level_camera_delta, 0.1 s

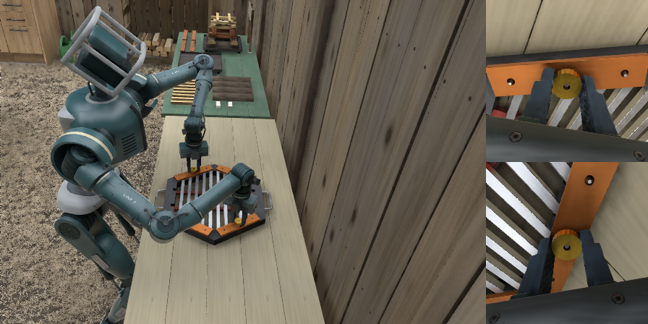R 56 985 996, 0 100 0, 91 0 -42, 28. L -133 984 1283, 0 100 0, 96 0 27, 27. Base. Camera 1037, 4 59 81, 100 -7 0

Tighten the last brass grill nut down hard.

R501500500500499500515 L501500499500499500510 B500500500
